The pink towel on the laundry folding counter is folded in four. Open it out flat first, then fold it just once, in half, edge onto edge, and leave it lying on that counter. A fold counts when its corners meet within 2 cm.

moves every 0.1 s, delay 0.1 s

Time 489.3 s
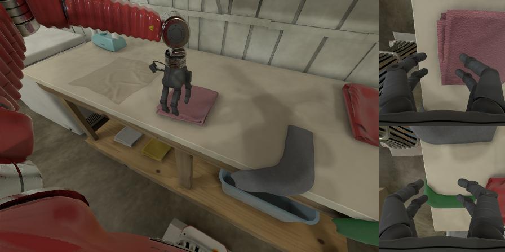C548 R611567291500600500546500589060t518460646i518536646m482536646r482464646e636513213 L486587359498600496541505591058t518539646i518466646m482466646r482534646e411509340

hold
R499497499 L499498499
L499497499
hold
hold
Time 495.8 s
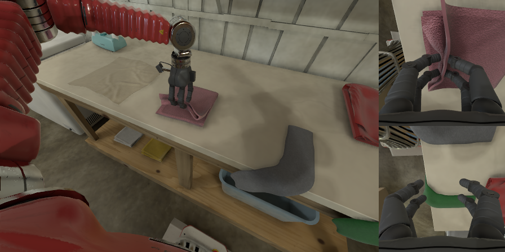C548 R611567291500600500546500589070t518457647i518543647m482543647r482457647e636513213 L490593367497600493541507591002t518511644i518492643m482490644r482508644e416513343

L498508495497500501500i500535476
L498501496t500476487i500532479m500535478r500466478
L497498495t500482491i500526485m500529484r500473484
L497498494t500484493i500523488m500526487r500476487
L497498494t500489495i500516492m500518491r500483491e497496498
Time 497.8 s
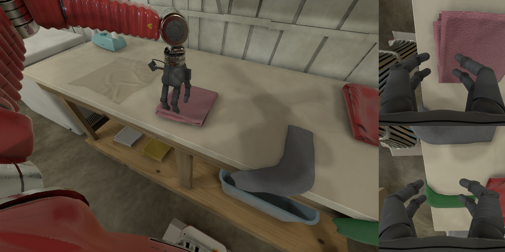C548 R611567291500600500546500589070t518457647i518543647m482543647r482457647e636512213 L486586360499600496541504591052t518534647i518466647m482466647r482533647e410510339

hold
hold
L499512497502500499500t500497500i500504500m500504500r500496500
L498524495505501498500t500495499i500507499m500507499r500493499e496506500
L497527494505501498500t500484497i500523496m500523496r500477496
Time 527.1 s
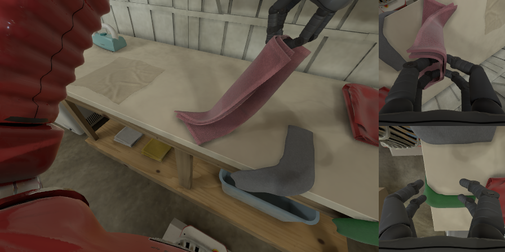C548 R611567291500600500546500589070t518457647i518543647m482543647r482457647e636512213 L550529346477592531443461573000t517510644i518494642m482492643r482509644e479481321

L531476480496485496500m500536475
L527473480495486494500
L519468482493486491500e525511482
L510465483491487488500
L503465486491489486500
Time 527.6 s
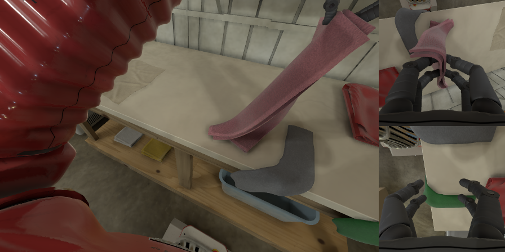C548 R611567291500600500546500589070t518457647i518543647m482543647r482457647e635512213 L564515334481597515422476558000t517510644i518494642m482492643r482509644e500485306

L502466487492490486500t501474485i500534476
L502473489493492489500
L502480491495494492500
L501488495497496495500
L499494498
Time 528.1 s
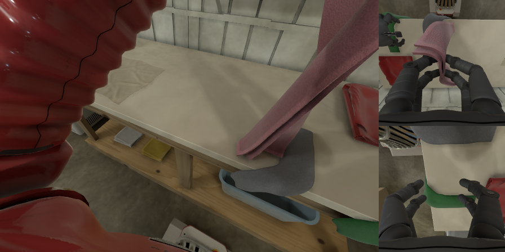C548 R611567291500600500546500589070t518457647i518543647m482543647r482457647e636512213 L566502329499600501412498548000t517510644i518493643m482492643r482509644e499481304

Li500535475
hold
hold
hold
hold
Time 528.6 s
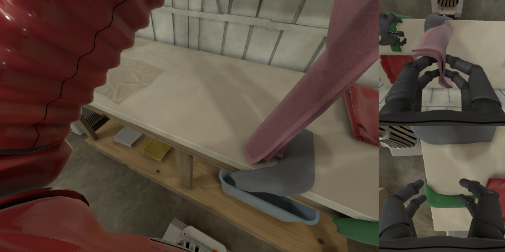C548 R611567291500600500546500589070t518457647i518543647m482543647r482457647e636512213 L566501328500600500411500546000t517510644i518493643m482492643r482509644e498480304

hold
hold
hold
hold
hold
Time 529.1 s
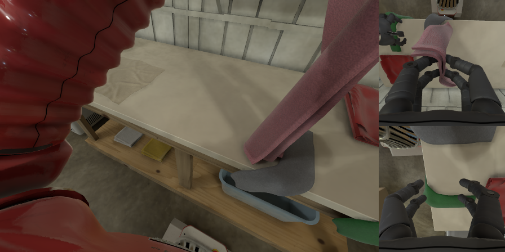C548 R611567291500600500546500589070t518457647i518543647m482543647r482457647e636512213 L566501328500600500411500546000t517510644i518493643m482492643r482509644e498480304

hold
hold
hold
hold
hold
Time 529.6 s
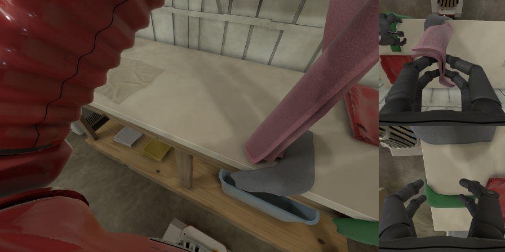C548 R611567291500600500546500589070t518457647i518543647m482543647r482457647e636512213 L566501328500600500411500546000t517510644i518493643m482492643r482509644e498480304

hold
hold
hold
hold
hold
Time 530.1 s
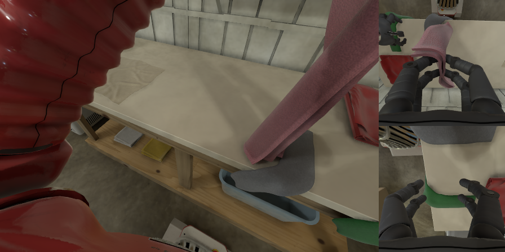C548 R611567291500600500546500589070t518457647i518543647m482543647r482457647e636512213 L566501328500600500411500546000t517510644i518493643m482492643r482509644e498480304

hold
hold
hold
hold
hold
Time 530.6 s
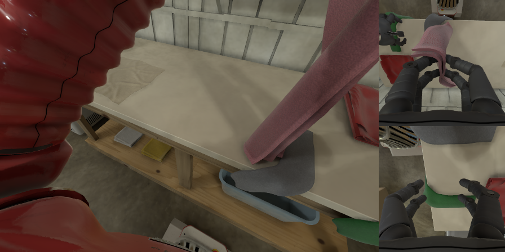C548 R611567291500600500546500589070t518457647i518543647m482543647r482457647e636512213 L566501328500600500411500546000t517510644i518493643m482492643r482509644e498480304

L492499507501500502500
L485500514501500504500e492497505
L482501517502499504500r500463474e488495507
L481501518502499504500e486495508
L480503517502500504500e483496511
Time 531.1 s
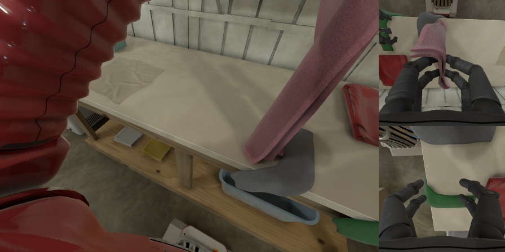C548 R611567291500600500546500589070t518457647i518543647m482543647r482457647e636512213 L560502334495600503411495546000t517510644i518493643m482492643r482509644e495479306

L477506519502500504500
L471513522502500504500
L467517524502500504500
L464519525503500505500e465494518
L465519524503500505500e468493512
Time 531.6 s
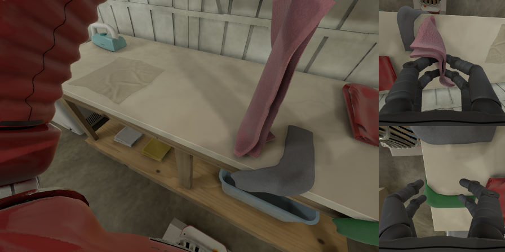C548 R611567291500600500546500589070t518457647i518543647m482543647r482457647e636512213 L546509347488599507412486546000t517510644i518494643m482492643r482509644e482477316

L465520523502500504500e468496513
L464523522502500503500
R499499500 L464528519501499503500
L464531516501499502500
L463533515501500502500
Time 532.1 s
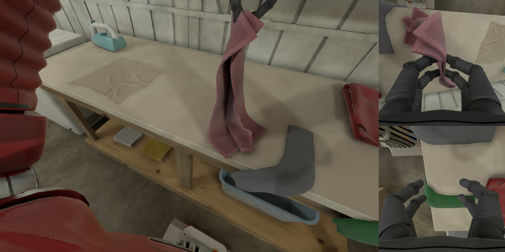C548 R611567291500600500546500589070t518457647i518543647m482543647r482457647e636512213 L526523359481598510413478545000t517510644i518494643m482492643r482509644e463476324

L463532515
L463532515500500501500
L463533515501500501500e466515514
L463533515501500502500
L463533515
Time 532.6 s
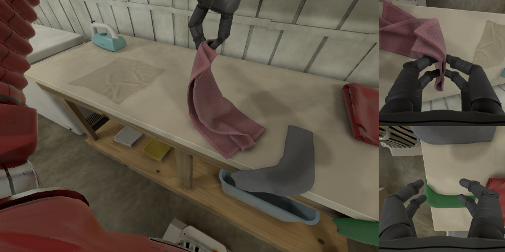C548 R611567291500600500546500589070t518457647i518543647m482543647r482457647e636512213 L506542368479597512414476545000t517510644i518494643m482492643r482509644e444481332

L463533515500499500500
L463532516499499498500t502474484
L462532516499500497500
L462533516499500497500
L462533517498500497500e464532506
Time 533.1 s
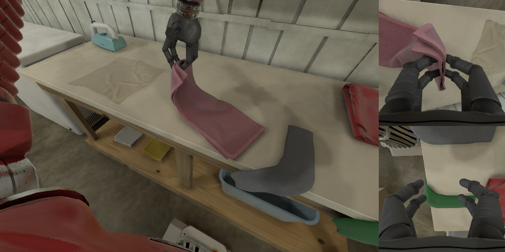C548 R611567291500600500546500589070t518457647i518543647m482543647r482457647e636512213 L486561377481598510413478545000t517510644i518494643m482492643r482509644e426491336

L463533517498500496500e464536505
L462534517498500496500e467532501
L465532515499500497500
L474529511498499496500
L482527508498499495500t501474484e483522499
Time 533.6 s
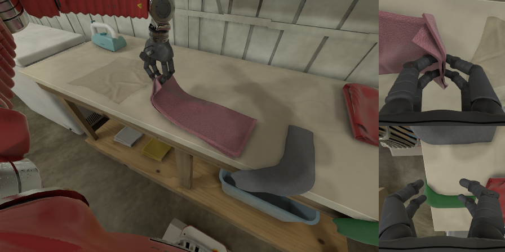C548 R611567291500600500546500589070t518457647i518543647m482543647r482457647e636512213 L467579386487599507412486546000t517510644i518494643m482492643r482509644e408507338

L487528505497500494500e485526500
L491528503497500494500
L494525502497500494500
L495520502498500495500
L496511501499500497500
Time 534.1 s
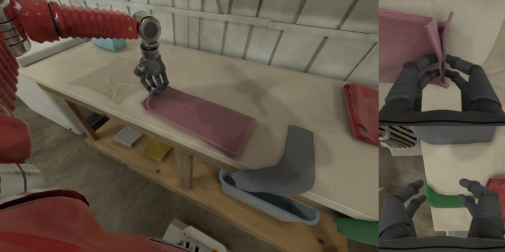C548 R611567291500600500546500589070t518457647i518543647m482543647r482457647e636512213 L462594388498600501411498546000t517510644i518493643m482492643r482509644e401518337

L499503500500500498500
hold
hold
hold
hold
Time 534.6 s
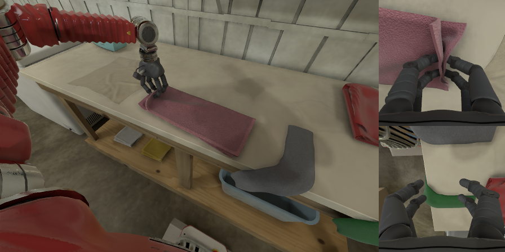C548 R611567291500600500546500589070t518457647i518543647m482543647r482457647e636512213 L462596389500600500411500546000t517510644i518493643m482492644r482509644e400520337

Li500535476r500463475
Lt501483490i500525485m500526484r500473484
Lt501500499i500502498m500504498r500496497
Lt501512502i500485503m500486502r500513502
Lt501514503i500481504m500483503r500516503
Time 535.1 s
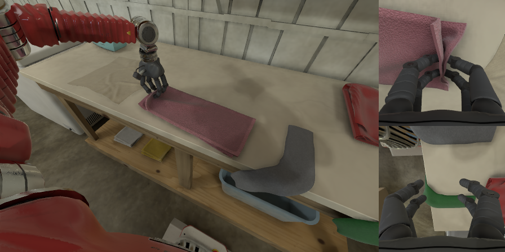C548 R611567291500600500546500589070t518457647i518543647m482543647r482457647e636512213 L462596389500600500411500546003t517512644i518493643m482492644r482510644e400520337

Lt501514503i500479504m500481503r500517503
Lt500506501i500490502m500491502r500509502
Lt500501500i500498500m500498500r500502500
R498499500t500502500i500498500m500498500r500502500 L499498499t500500499i500501500m500501500
R488500504t500503500i500495500m500495500r500505500 L497491500r500499500
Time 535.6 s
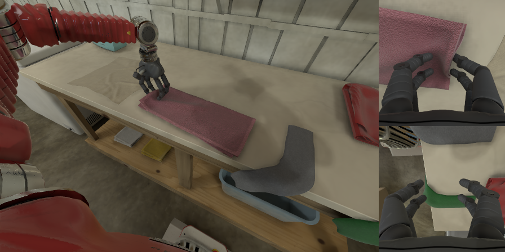C548 R611567291500600500546500589070t518457647i518543647m482543647r482457647e636512213 L462596389500600500411500546034t518525647i518475647m482475647r482526647e400520337

R475501508t500510499i500485499m500485499r500515499 L494484502t500502500i500499500m500499500r500501500
R462502512t500502500i500498500m500498500r500502500 L492476504i500498500m500498500r500502500
R455503515t500503500i500498500m500498500r500502500e491489531 L491473504500501500500
R454504516t500501500i500501500m500501500r500499500e488487534 L492476500500506500500t500502500i500498500m500497500r500502500
R456506516500501500500t500502500i500498500m500498500r500502500 L493483496500513500500m500498500
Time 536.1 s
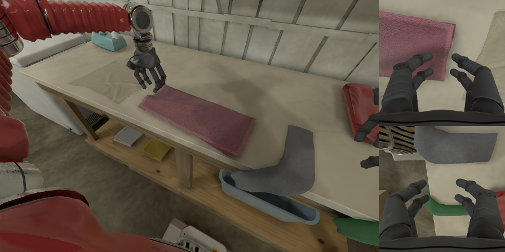C548 R597568297500600500546500589057t518462646i518536646m482536646r482464646e633509223 L459588390500600500412500547037t518526647i518474647m482474647r482526647e398518336

R458508515t500502500i500496500m500496500r500504500 L495493491500521501500
R459509515500501501500t500509499i500486498m500486498r500514498 L498498488500527501500i500499500
R460510514501502501500t500503500i500499500m500499500r500501500 L499501486499530500500
R460510513501502500500t500506499i500492499m500492499r500508499e482496532 L498501485499530500500e492501495
R459510514t500499501i500505501m500505501r500495501e479496534 L497500485500530500500e492500494
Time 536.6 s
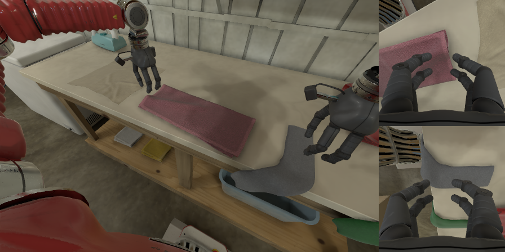C548 R574573305500600500548500588042t518470646i518527646m482527646r482473646e626506242 L457584385500600500437500578040t518528647i518472647m482472647r482527647e394519333

R459510514500502500500i500502501m500502501r500498501e477498534 L498500485500530500500
R460510514t500499501e477501532 L498501485500530500500
R460510514501502501500i500500501m500500501r500500501e475502531 L498501486500530500500
R459510514t500501500i500499500m500499500r500501500e473502530 L498501486500530500500
R461510514500501500500t500502500i500498500m500498500r500502500 L498500486499530500500
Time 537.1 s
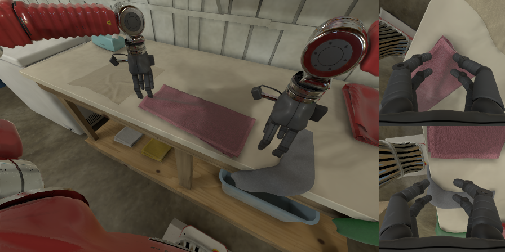C548 R552580314500600500551500586046t518469647i518531647m482531647r482469647e612505261 L456586378500600500490500599040t518528647i518472647m482472647r482528647e389520330

R461510514500502500500t500504499i500495499m500495499r500505499 L499500486499529500500
R463509513t500502500i500498500m500498500r500502500 L499501487500527500500
R468507510501501500500 L499500488500524500500
R475505508501501500500i500501500m500501500r500499500 L498500490500519500500
R481504506 L499500492500514500500
